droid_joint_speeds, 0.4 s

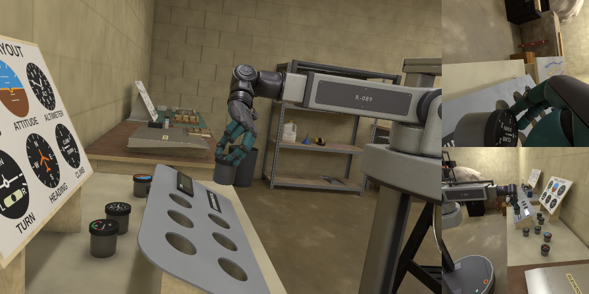R joints 26 92 39 46 -86 -133, 605 -116 203, 55 0 -84, -7 100 -5, 48, tips 16 15 122, 25 82 123, 6 73 122, -7 29 64, -17 31 57. Torso joints 669. Base. Camera 1009 572 368, -48 -86 -18, -88 47 11

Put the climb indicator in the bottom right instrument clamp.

[-0.45, -0.01, 0.017, -0.16, 0.06, -0.61, 0.65, -0.002, 0.005, -0.003, 0.000, -0.003, -0.002, 0.000, -0.003, 0.000, 0.000, 0.000, 0.000, 0.000, 0.000, 0.000, 0.000, 0.000, 0.000, 0.000]
